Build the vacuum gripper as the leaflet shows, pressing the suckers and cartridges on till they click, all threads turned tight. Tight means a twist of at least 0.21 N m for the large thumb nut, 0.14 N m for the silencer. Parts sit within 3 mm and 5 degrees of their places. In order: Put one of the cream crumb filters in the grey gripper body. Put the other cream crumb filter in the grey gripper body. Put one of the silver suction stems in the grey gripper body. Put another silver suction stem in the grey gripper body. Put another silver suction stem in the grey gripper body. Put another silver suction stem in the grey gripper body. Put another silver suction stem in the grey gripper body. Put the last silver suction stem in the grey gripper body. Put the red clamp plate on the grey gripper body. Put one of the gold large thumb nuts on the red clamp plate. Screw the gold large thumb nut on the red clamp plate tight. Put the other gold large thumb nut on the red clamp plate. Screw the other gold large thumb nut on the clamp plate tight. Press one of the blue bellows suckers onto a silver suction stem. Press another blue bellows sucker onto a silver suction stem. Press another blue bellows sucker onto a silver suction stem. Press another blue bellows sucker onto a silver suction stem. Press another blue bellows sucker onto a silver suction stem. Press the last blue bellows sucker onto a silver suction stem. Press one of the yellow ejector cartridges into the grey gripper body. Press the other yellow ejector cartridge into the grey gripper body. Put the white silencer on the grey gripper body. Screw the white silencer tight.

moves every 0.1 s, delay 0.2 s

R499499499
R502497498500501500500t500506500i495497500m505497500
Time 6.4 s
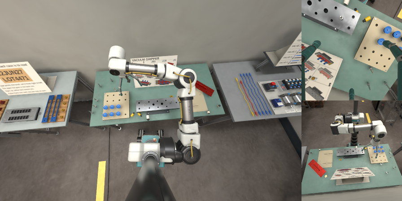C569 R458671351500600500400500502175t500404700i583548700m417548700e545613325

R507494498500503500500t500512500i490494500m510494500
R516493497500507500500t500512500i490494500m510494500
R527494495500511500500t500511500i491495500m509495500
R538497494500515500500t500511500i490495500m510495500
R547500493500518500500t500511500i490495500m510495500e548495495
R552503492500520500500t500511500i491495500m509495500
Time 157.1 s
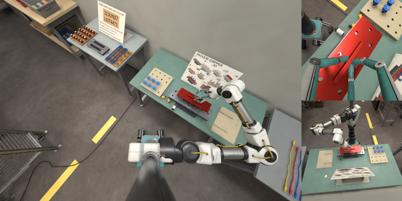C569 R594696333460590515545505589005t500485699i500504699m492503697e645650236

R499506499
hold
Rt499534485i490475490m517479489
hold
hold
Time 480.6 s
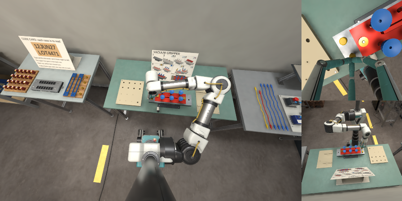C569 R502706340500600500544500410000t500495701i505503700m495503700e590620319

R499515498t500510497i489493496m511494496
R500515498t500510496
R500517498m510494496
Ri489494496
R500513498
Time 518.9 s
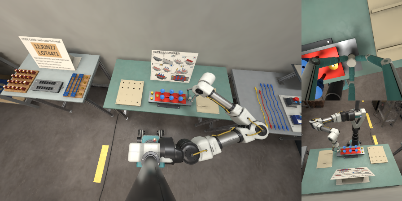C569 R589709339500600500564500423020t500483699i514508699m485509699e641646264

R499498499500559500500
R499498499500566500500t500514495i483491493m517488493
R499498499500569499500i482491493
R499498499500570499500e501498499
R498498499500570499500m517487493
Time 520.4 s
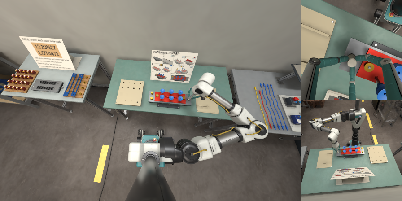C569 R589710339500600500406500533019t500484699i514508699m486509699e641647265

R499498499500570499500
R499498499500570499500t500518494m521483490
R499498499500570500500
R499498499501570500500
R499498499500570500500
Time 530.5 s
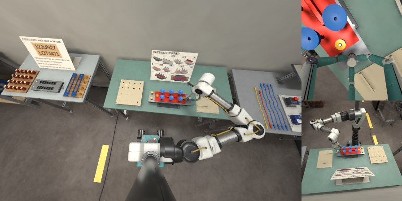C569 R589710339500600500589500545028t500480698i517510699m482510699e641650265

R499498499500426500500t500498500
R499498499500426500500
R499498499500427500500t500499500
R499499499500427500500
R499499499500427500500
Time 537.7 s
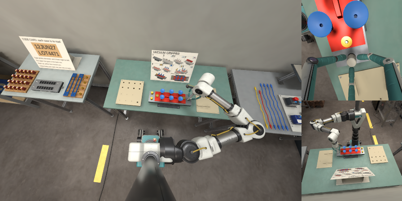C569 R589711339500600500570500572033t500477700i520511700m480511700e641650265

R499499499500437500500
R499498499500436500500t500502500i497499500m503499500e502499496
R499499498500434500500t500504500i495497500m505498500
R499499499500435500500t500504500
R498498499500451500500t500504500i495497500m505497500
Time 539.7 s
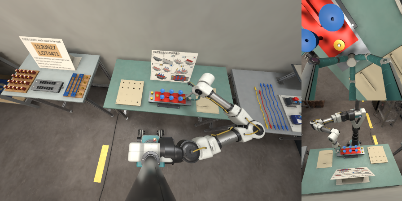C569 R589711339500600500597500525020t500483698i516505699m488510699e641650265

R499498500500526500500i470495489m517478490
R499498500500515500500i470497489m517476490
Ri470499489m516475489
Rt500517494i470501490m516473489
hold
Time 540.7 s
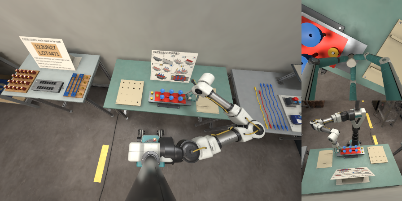C569 R589711339500600499599500485019t500484698i515503699m488511699e641650265

R499498497500500500500t500509497i487498496m510488495
R499498497500498500500t500501500i500499500m501500500
R499498498500492500500t500499500i501501500m499500500
R499498498500484500500t500499500i500502500m498500500
R499498499500469500500t500498500i500502500m497500500
R499498499500456500500t500498500i501502500m497501500
R499498499501446500500t500497500i502502500m497502500
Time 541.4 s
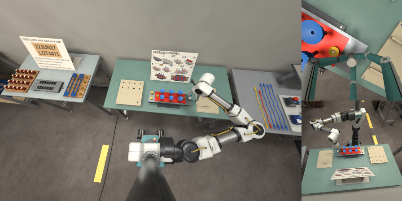C569 R589711339500600499600500492024t500481699i518503699m487513700e641650265

R498499499500441500500t500501501i498504500m501495500
R498499499500436500500t500503501e501499498
R499499499500436500500i498503500
R499498499500452500500t500505500m500499500
R499499499500475500500t500505498i493497498m507496497
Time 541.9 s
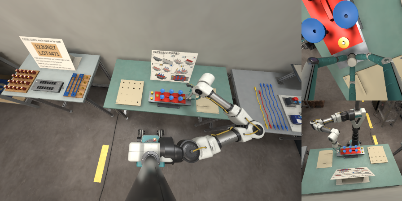C569 R589711339500600500581500559025t500481699i518509699m485510700e641650265

R499498499500503500500t500511496i484491495m516491494
R499499500500524500500t500512495i482489493m519490492
R499498499500537500500m518491493
R498498499500543500500i483492493
R498498499500543500500t500512496i480494493m516488493
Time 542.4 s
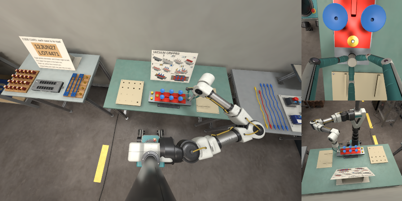C569 R589711339500600499559500581020t500484699i516508699m486508699e641650265

R498498500501541500500t500514495i475495491m516485492
R499498500500539499500t500516495i472496491m517481491
R499498500500536499500t500516494i471497490m517477490e501497498
R499498500500526499500i471500490m515475490
R499498500501515500500i470502490m513473490
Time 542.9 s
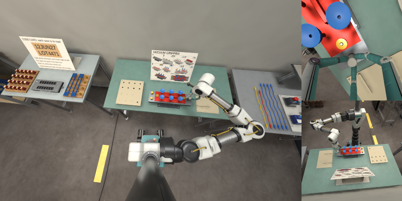C569 R589711339500600500593500536020t500485698i518502698m491513699e641650265

R499498500501507500500i469503491m513472490
Ri471505491m513470489
Ri471507491m513469489
hold
R500498498500500500500t500508498i488499497m510488496
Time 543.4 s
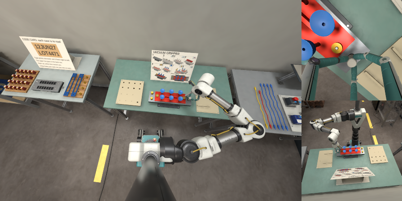C569 R589711339500600500599500514019t500485698i516501698m490513699e641650265

R500498498500499500500t500499500i500499500m501500500
R500498498500495500500i501501500m500501500
R499498499500489500500t500499500i501502500m498500500
R499498499500477500500t500499500m497500500
R499499499500462500500t500498500i501502500m497501500
R499499499500450500500t500497500i502502500m497502500
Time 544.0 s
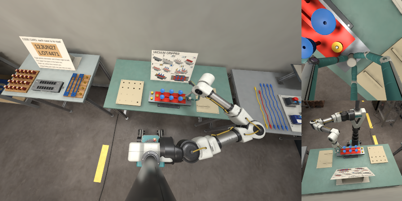C569 R589711339500600500598500519024t500482699i519501699m489515699e641650265

R499499499500443500500
R498498499500438500500t500503501i494504501m500492501
R498498499500434500500t500503501i494504501m500492501
R499498499500443500500i494503500m502493500
R499499499500462500500i497501499m502498499e502498496
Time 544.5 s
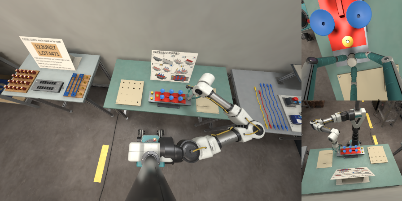C569 R589711339500600500567500574028t500479699i519505699m485514699e641650265

R499499499500489500500t500507498i489494496m511494496
R499499499500515500500t500515495i481488492m520490492
R498499499500532500500t500519493i475485489m526487489
R498498499500541500500m525487489
R498498499500543500500t500517494i473488490m523485490
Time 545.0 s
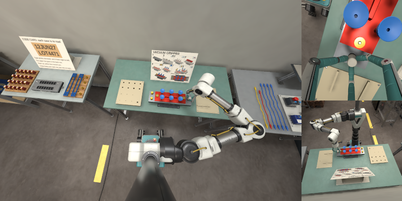C569 R589711339500600500528500596020t500483699i515509699m486507699e641650265

R498498499500542500500i472491490m520483490
R497498500500540500500i470494489m517481490
R497498500500539499500i469496489m515478491
R498498500500532499500i468498489m514475490
R499498500501521500500i468501490m513473490
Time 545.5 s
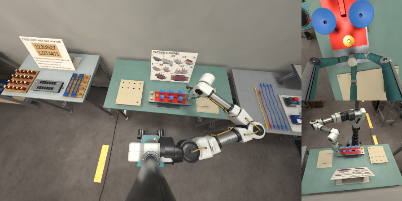C569 R589711339500600499575501566019t500485698i518503699m491512699e641650265

Ri469504490m513470489
Ri470506491m513468489
hold
hold
Rt501513496i480499494m514480492
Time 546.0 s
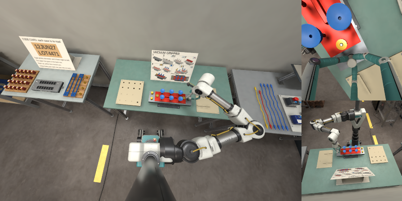C569 R589711339500600500590500543019t500484698i515501698m491514699e641650265

Rt500504499i493502498m504492498
Rt500499500i500501500m499500500
Rt500499500i500502500m498500500
Rt500498500i500502500m497500500
Rt500498500i501502500m497500500
Rt500494500i505506500m493502500
Rt500492500i507511500m490501500
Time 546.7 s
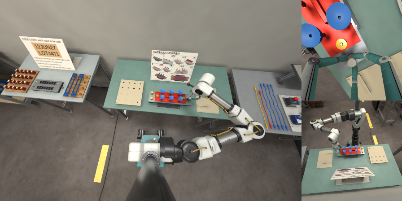C569 R589711339500600500591500542024t500482699i518500699m490516699e642650265

Rt500494500i505511500m491499500
Ri501507500m494497500
R498497499
R498490499
R498481499
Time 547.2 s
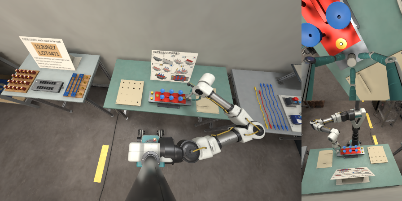C569 R589711339500600500591500542040t500474699i524513699m478515699e641650265

R497470499
R495461499t500500501e497488507
R490450500e495484512
R484442501e493480518
R479438501
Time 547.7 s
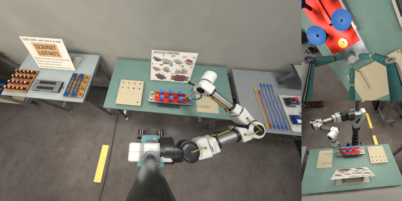C569 R588703339500600500591500542040t500474699i523513699m478514699e641648266

R477441501t500497500i502501501m497501501
R479451501t500491500i507504501m492504501
R483464500t500486499i512507500m488506500
R489478499t500484500i515509500m485508500
R494489499t500489500
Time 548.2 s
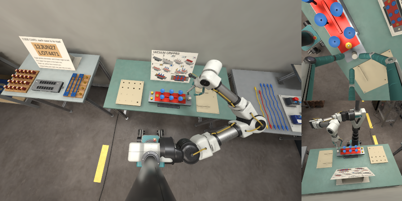C569 R581681340500600501591500542046t500470700i525515700m475515700e637640274

hold
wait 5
R499499500
hold
hold
hold
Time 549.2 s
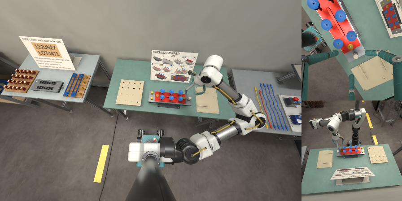C569 R579676340500600500591500542079t500454700i540523700m460523700e636638277

hold
hold
hold
hold
hold
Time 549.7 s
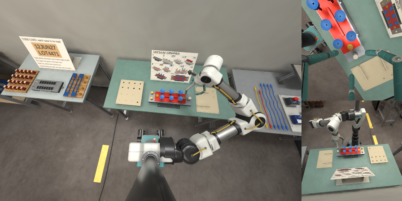C569 R579676340500600500591500542079t500454700i540523700m460523700e636638277

hold
hold
hold
hold
hold
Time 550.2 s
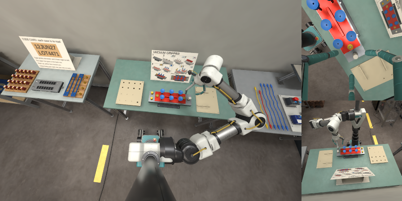C569 R579676340500600500591500542079t500454700i540523700m460523700e636638277

done
